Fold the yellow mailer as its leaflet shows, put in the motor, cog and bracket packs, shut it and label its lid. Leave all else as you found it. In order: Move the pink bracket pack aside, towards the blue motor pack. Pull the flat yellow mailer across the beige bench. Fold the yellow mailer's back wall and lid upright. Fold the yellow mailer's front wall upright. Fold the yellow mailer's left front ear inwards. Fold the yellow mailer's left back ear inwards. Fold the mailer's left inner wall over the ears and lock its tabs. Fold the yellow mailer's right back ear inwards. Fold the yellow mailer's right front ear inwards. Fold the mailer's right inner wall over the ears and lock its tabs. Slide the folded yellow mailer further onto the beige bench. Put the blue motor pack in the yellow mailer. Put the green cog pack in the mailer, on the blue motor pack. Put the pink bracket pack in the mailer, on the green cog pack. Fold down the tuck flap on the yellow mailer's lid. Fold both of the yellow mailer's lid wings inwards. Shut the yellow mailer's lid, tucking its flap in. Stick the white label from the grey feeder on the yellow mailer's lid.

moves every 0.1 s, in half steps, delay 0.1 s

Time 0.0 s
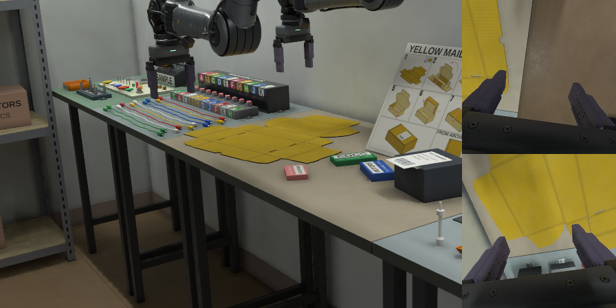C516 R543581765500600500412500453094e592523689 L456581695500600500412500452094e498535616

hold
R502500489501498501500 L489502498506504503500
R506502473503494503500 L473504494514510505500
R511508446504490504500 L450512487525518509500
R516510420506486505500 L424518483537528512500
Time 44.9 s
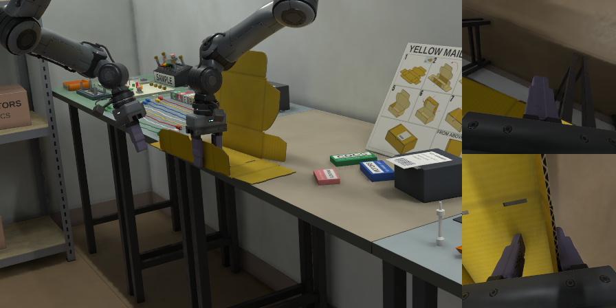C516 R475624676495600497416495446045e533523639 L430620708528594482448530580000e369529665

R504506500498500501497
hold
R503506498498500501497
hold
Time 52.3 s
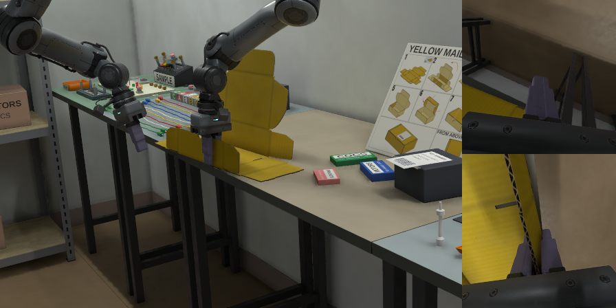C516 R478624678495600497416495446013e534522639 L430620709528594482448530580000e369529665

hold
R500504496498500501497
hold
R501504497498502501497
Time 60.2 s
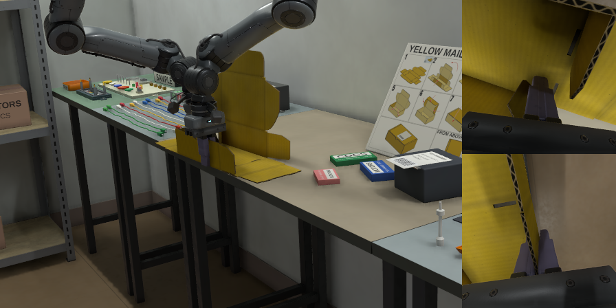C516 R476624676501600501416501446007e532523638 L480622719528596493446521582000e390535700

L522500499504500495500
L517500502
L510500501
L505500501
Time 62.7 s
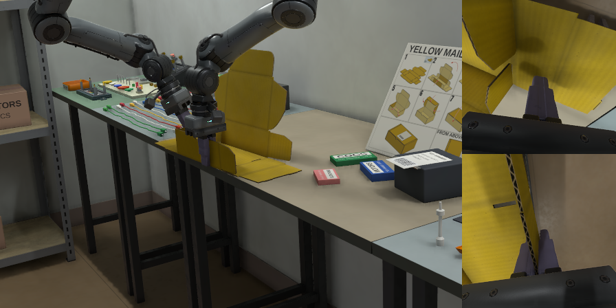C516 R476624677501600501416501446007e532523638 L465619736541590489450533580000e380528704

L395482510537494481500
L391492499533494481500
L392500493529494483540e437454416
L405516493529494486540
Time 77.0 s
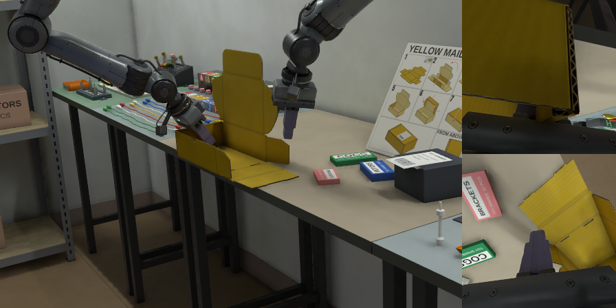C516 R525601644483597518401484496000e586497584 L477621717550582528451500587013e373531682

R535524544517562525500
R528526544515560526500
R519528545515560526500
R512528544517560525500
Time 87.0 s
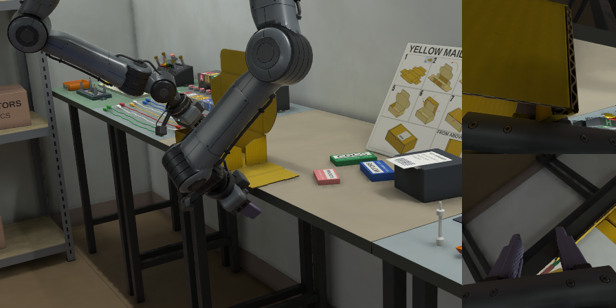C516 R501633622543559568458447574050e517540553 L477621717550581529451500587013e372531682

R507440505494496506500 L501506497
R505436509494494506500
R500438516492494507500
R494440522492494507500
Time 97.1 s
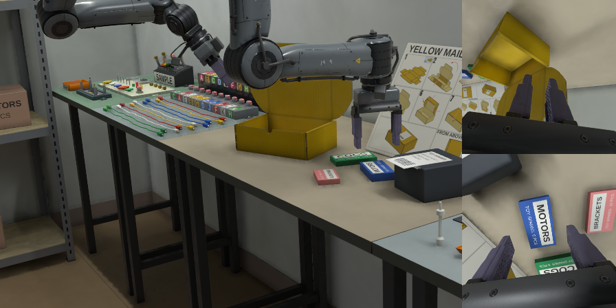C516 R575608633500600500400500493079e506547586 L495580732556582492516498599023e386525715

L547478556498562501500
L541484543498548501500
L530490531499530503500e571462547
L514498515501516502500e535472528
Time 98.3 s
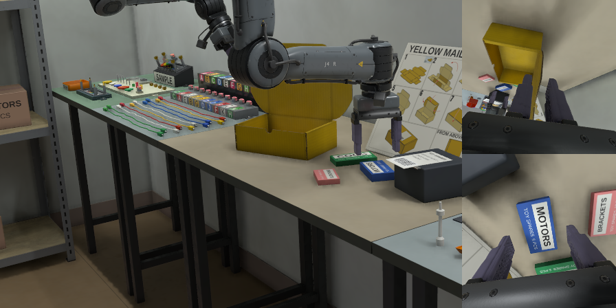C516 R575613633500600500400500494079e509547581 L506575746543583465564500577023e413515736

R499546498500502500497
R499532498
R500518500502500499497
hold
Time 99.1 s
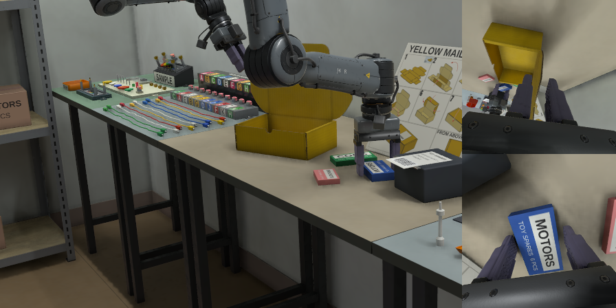C516 R575624633500600500400500496070e516546574 L506575746543583465563500577023e413515736

R500500500500500500497
hold
R500500500500500500497
hold
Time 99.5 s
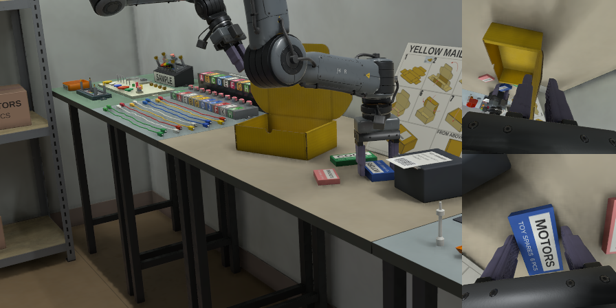C516 R575624632500600500400500496064e516546574 L506575746543583465563500577023e413515736

R500500500500500500497
hold
R500500500500500500497
hold
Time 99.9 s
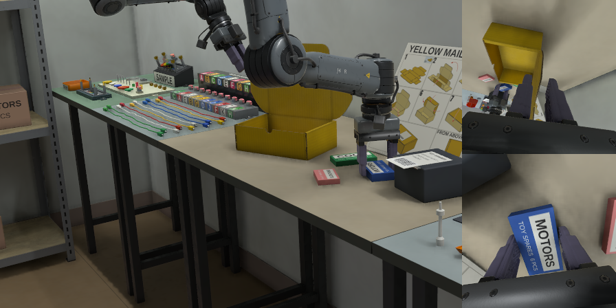C516 R575624632500600500400500496058e516546574 L506575746543583465563500577023e413515736

R500500500500500500497
hold
hold
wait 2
Re482502508
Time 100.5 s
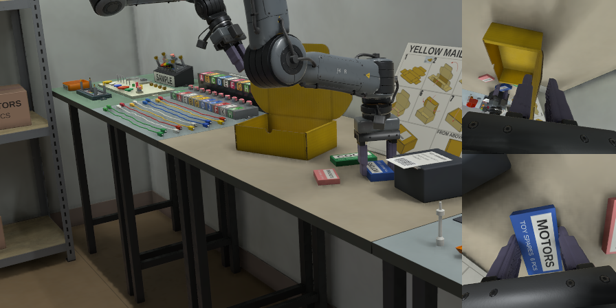C516 R575624632500600500400500496054e516546574 L506575746543583465563500577023e413515736

Re469504514
Re471502514
Re477502511
Re478502510
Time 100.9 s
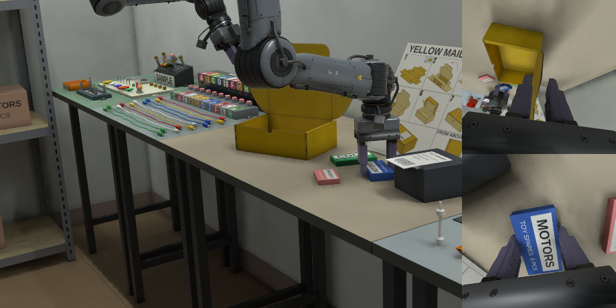C516 R575624633500600500400500496054e511546576 L506575746543583465563500577023e413515736

R500498500
R497484502e483500507
R498466504
R488444512500496500500
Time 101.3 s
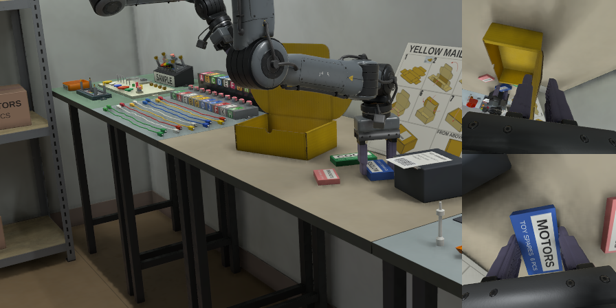C516 R575622633500600500400500496054e506547578 L506575746543583465563500577023e413515736

R482422520500492500500
R470414536500482500500
R459418549500472500500
R453432562500468500500
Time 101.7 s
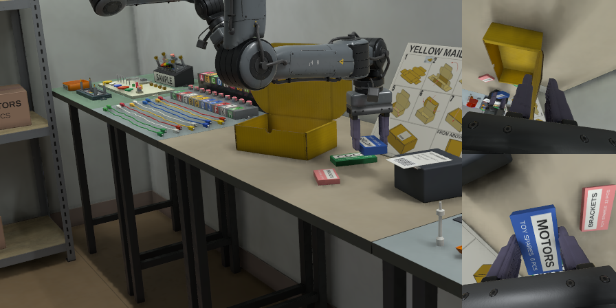C516 R571607637500600500401500488054e501547580 L506575746543583465563500577023e413515736

R449444571498464501500
R445456581498464501500
R444468586501466502500
R443480589501466502500
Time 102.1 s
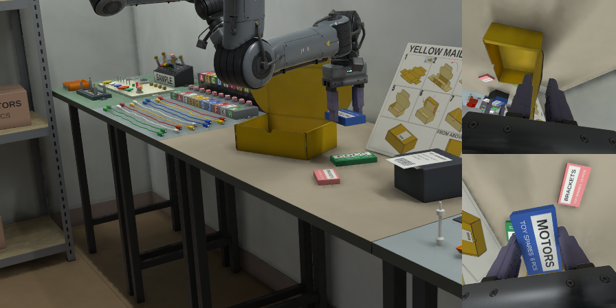C516 R559594653500600500407500462054e502547585 L506575746543583465563500577023e413515736

R445488592500466500500
R446496594500466500500
R447506596501468502500
R448518593501470502500
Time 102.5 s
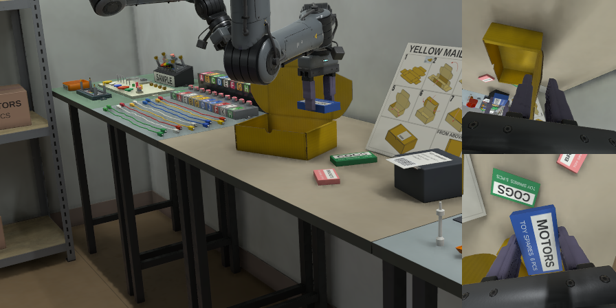C516 R547591673500600499421500439054e506546595 L506575746543583465563500577023e413515736

R450526589502472499500
R456542576502480499500
R465556560501488502500
R477568536501494502500
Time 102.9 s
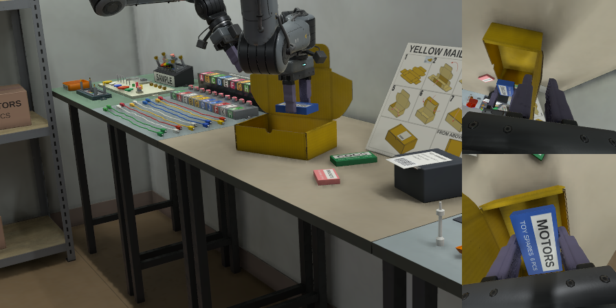C516 R536597693501600499435500424054e513544607 L506575746543583465563500577023e413515736

R488572519
R496572505
R500566500
R502554499
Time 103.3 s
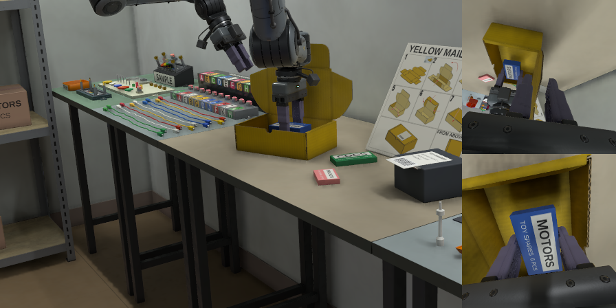C516 R532613698500600499437500423054e519542612 L506575746543583465563500577023e413515736

R500540500
R500526500
R500512500500500500513
R500504500
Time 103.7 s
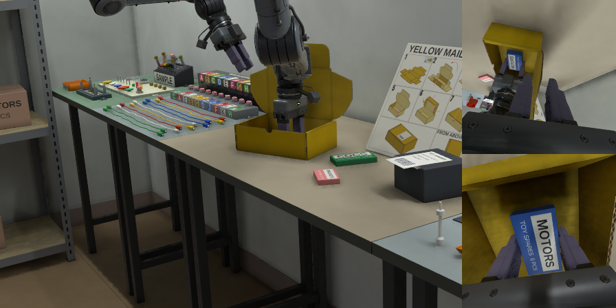C516 R532622698500600500437500423054e521541613 L506575746543583465563500577023e413515736

hold
hold
R502500499
hold
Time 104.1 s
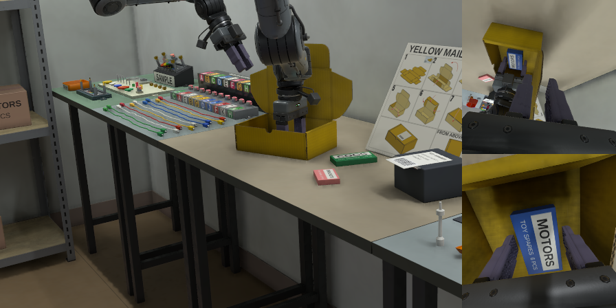C516 R532623698500600500437500423067e521541614 L506575746543583465563500577023e413515736

R500498500
R500482500
R500462500
R503434498
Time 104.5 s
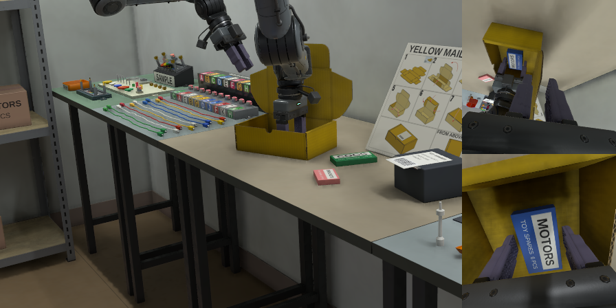C516 R532621698500600500437500423067e521541613 L506575746543583465563500577023e413515736

R509408492500500500513
R524406477
R539416459500498500500
R555436443500488500500
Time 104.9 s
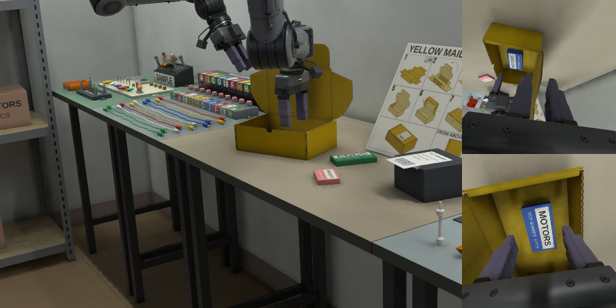C516 R535603696500600500437500423067e516543609 L506575746543583465563500577023e413515736

R569456432498480501500
R577474425498468501500e480506474
R578488422500458500500e487504478
R574508425499450498500e495504484
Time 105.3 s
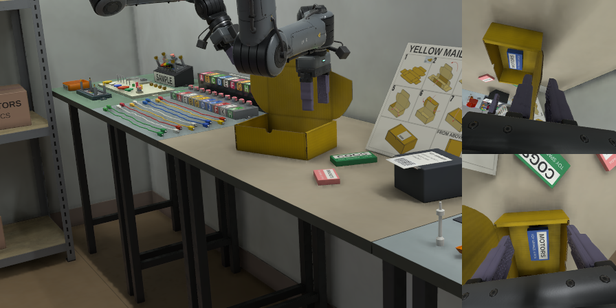C516 R550592682500600500449500414080e510545603 L506575746543583465563500577023e413515736

R567528433499444498500e508504486
R555548447500442500500e523504480
R537562464500442500500
R520556479499454498500
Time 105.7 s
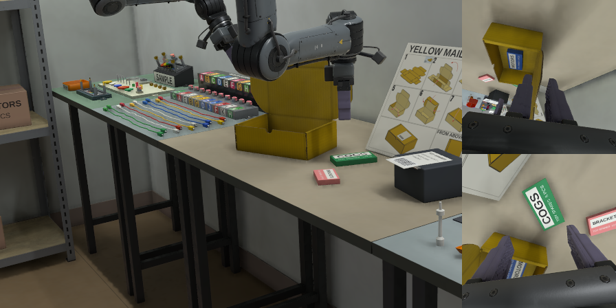C516 R564598667500600500489500401080e511546599 L506575746543583465563500577023e413515736

R508542491499470498500
R501524497500484500500
hold
hold
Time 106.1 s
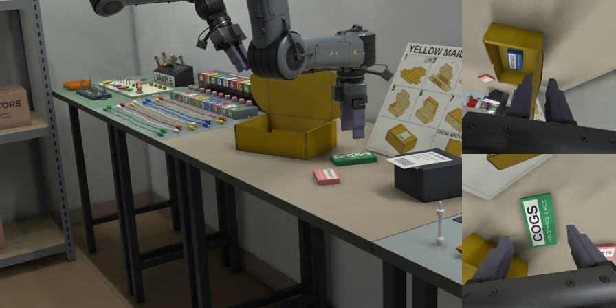C516 R567608664500600500514500401080e518546595 L506575746543583465563500577023e413515736

hold
hold
R500512500500502500497
R501524502
R502540499500504500500
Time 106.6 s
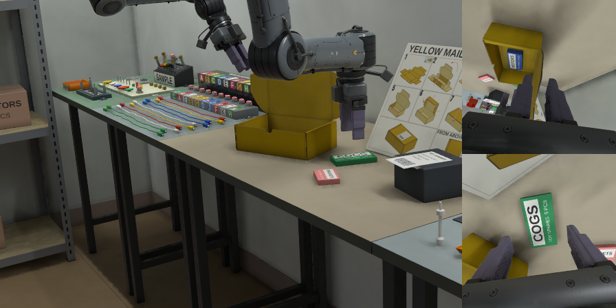C516 R567609664500600500514500401080e519546594 L506575746543583465563500577023e413515736

R503552498
R503554498500502500497
R502546499500502500500
R500530500502502499497
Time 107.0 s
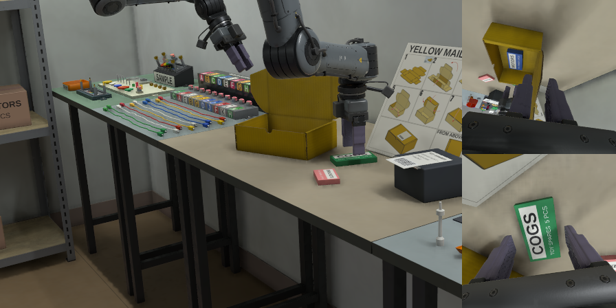C516 R568619664500600499512499401074e526545591 L506575746543583465563500577023e413515736

R500516500
R500508500
hold
hold
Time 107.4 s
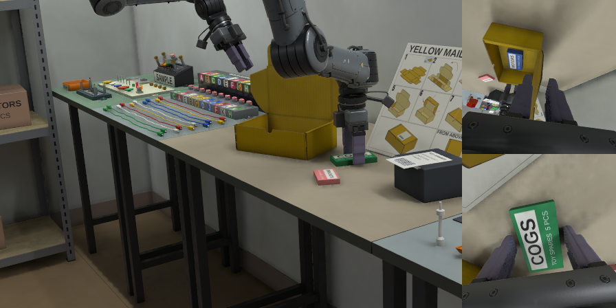C516 R568624663500600500511500401071e529544590 L506575746543583465563500577023e413515736

R500500500500500500497
hold
R500500500500500500497
hold
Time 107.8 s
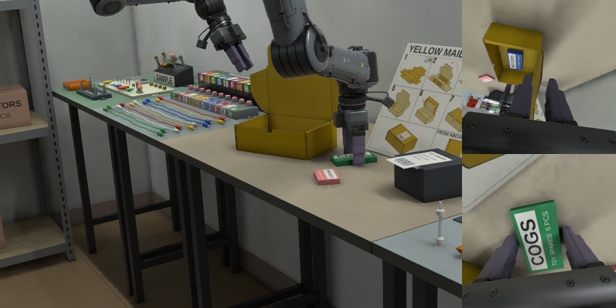C516 R568624663500600500511500401068e529544590 L506575746543583465563500577023e413515736

R500500500500500500497
hold
R500500500500500500497
hold
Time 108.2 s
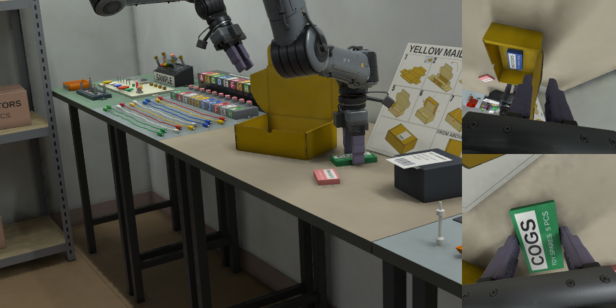C516 R568624664500600500511500401062e529544590 L506575746543583465563500577023e413515736

R500500500500500500497
hold
R500500500500500500497
hold
hold
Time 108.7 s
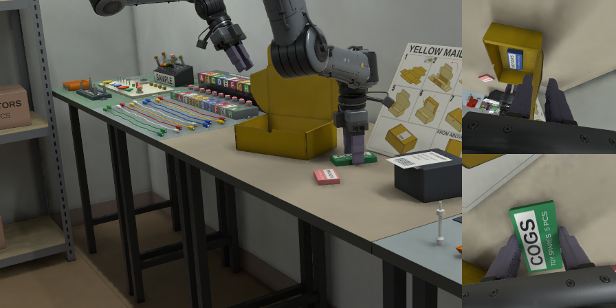C516 R568624664500600500511500401055e529544590 L506575746543583465563500577023e413515736

hold
R500484500
R498464501
R496438505501504502500
R493418508501510502500
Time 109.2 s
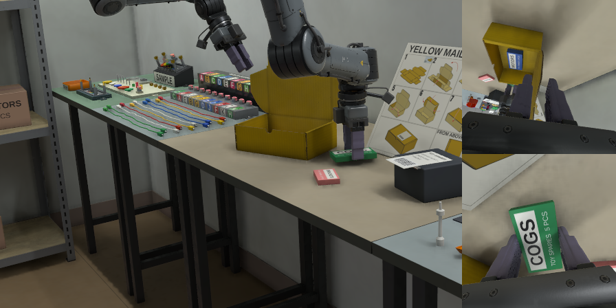C516 R568621663500600500511500401055e527545590 L506575746543583465563500577023e413515736

R485410514498522501500
R475410524497534499500
R460420539498544501500
R449438551500550500500
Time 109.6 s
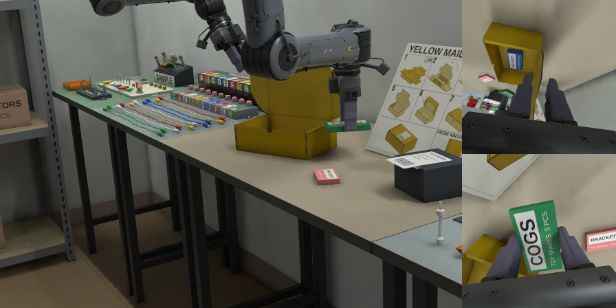C516 R564601667500600500495500400055e513546599 L506575746543583465563500577023e413515736

R438460564500550500500
R432480570498546501500
R428498572498542501500
R428516572500538500500
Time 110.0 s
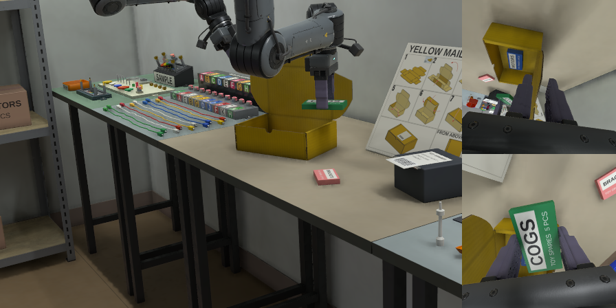C516 R553591678500600500462500407055e509545604 L506575746543583465563500577023e413515736

R433534564500530500500
R443548557502522499500
R459560540502512499500
R473566525501504502500
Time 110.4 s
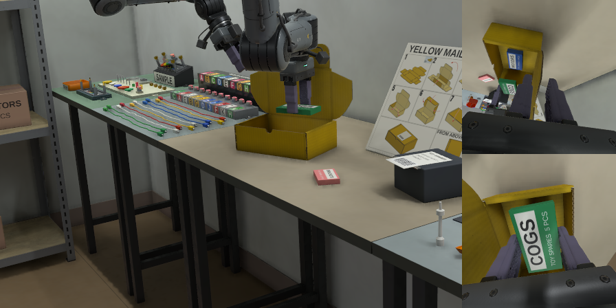C516 R538597693500600499439499420055e514543609 L506575746543583465563500577023e413515736

R488566512
R498560504
R500548500
R498536501
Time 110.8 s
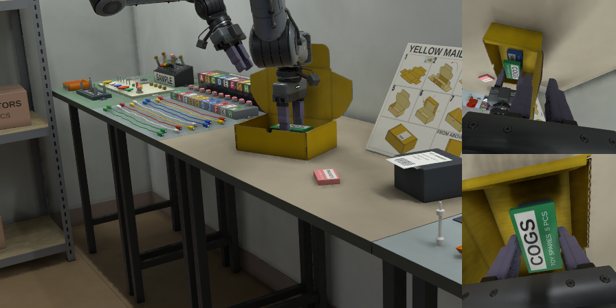C516 R533611698500600499436499423055e519542612 L506575746543583465563500577023e413515736

R501522502
R500510500500500500513
R500504500
hold
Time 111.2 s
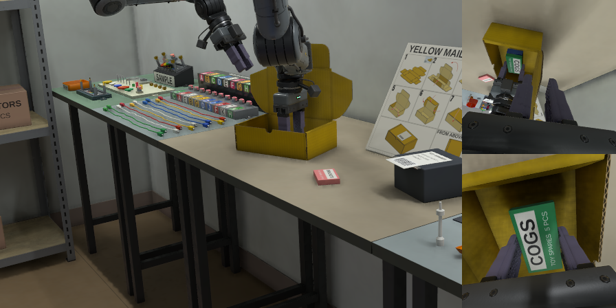C516 R533618698500600500436500423055e520541613 L506575746543583465563500577023e413515736

hold
hold
hold
R500496500
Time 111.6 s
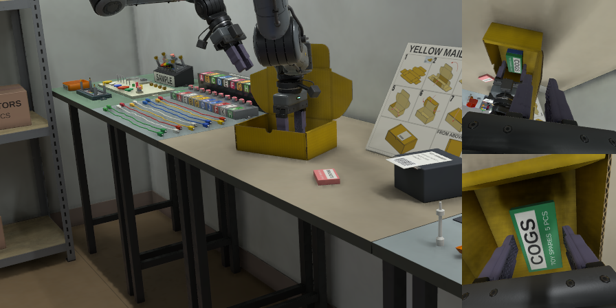C516 R533618698500600500436500423068e520541613 L506575746543583465563500577023e413515736

R500482500
R501464497500500500506
R500440488
R502422476
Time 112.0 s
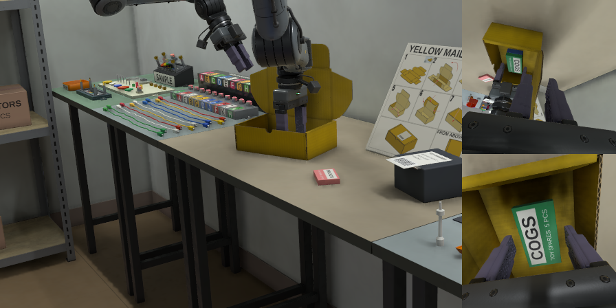C516 R533615698500600500436500423074e519542612 L506575746543583465563500577023e413515736

R509422451
R513434427500502500500
R516452405500510500500
R519466394498516501500e453512419
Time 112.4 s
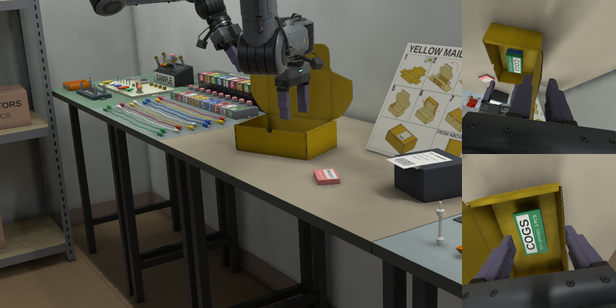C516 R534597688500600501436500423074e510545602 L506575746543583465563500577023e413515736

R519478389497522499500e456506417
R521486388499530498500
R522496387500536500500
R522504387498538501500
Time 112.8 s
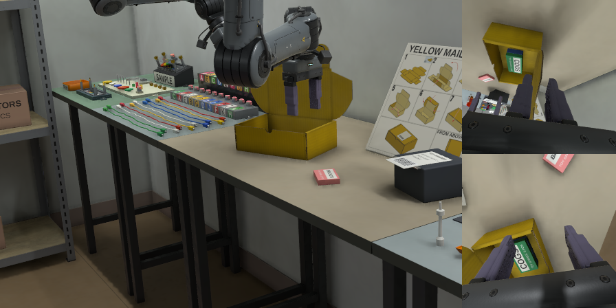C516 R539592664500600501424501435074e499546584 L506575746543583465563500577023e413515736

R522518395498542501500
R523532404500550500500
R518550423499554498500
R513560444499554498500
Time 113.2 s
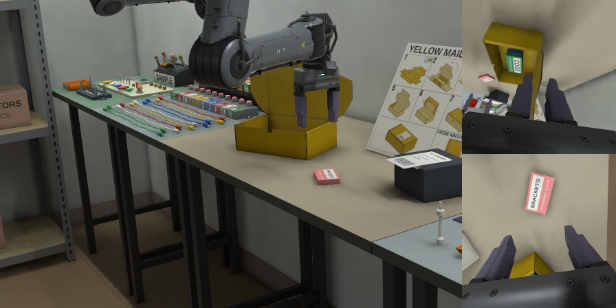C516 R544595640499600501406500465074e489543569 L506575746543583465563500577023e413515736

R509554467500544500500
R504540486500530500500
R502522496500516500500
hold
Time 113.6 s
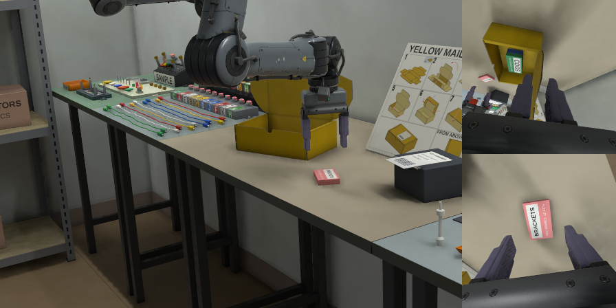C516 R546607632500600500400500497074e489542562 L506575746543583465563500577023e413515736

hold
hold
hold
R499510503500498500497
R499524503
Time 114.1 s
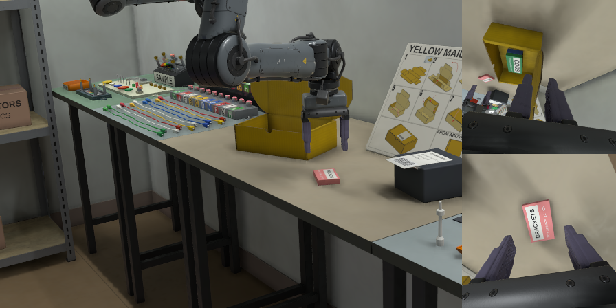C516 R546608632500600500400500500074e489542562 L506575746543583465563500577023e413515736

R499540503
R499552503
R498554501
R500546500500500500497
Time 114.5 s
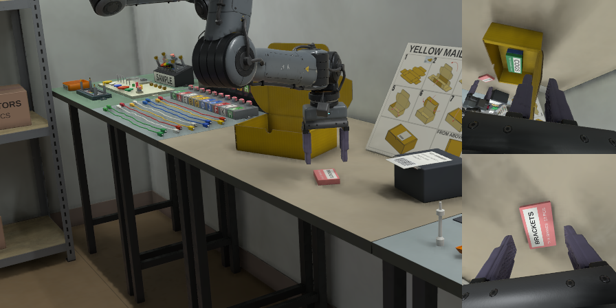C516 R546616632500600500400500499071e493542562 L506575746543583465563500577023e413515736

R500530500
R500518500500500500497
hold
R500502500
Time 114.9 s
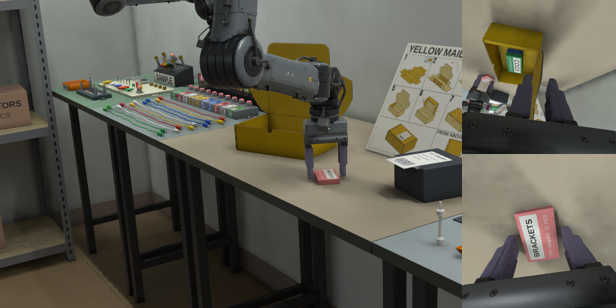C516 R546624632500600500400500499065e495543562 L506575746543583465563500577023e413515736

R500500500500500500497
hold
R500498500500500500497
hold
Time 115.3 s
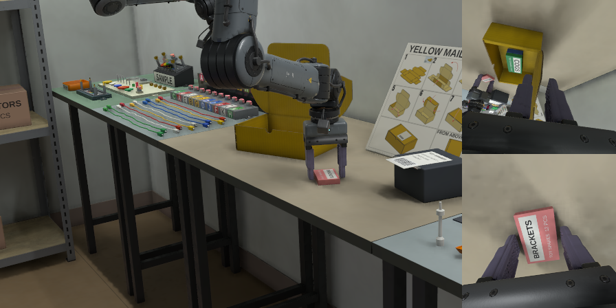C516 R546624632500600500400500499062e496543562 L506575746543583465563500577023e413515736

R500500500500502500497
hold
R500500500500500500497
hold
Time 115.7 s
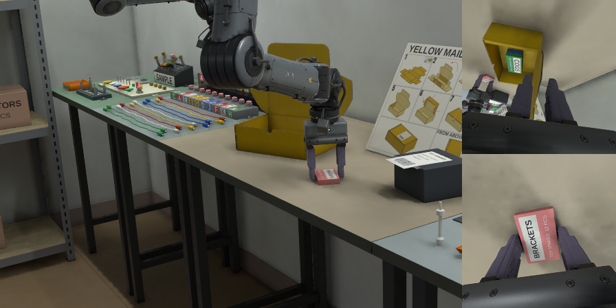C516 R546624632500600500400500500056e495543562 L506575746543583465563500577023e413515736

R500500500500500500497
hold
R500500500500500500497
hold
hold
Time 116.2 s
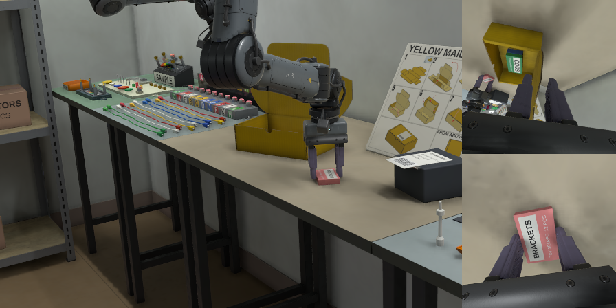C516 R546624632500600500400500499049e495543562 L506575746543583465563500577023e413515736

hold
R500482500
R499460503500498500500
R498434508500494500500
R496412516500486500500
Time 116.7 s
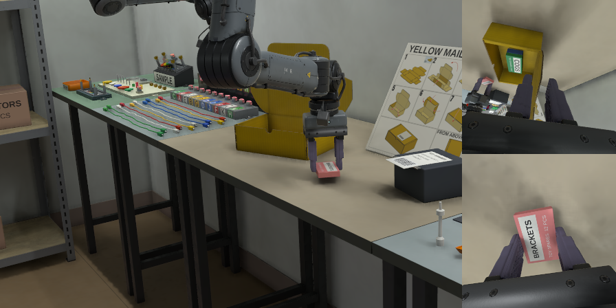C516 R546619632500600500400500499049e494543562 L506575746543583465563500577023e413515736

R492406535500472500500
R490412554500460500500
R487428577500454500500
R483446591500454500500
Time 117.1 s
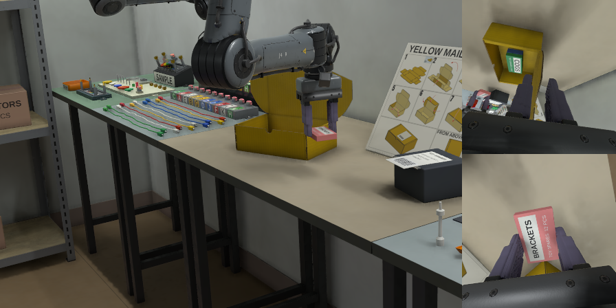C516 R544598642500600500403500475049e491543567 L506575746543583465563500577023e413515736

R485464601498456501500
R484480609498460501500
R482494612500462500500
R481504611502464499500
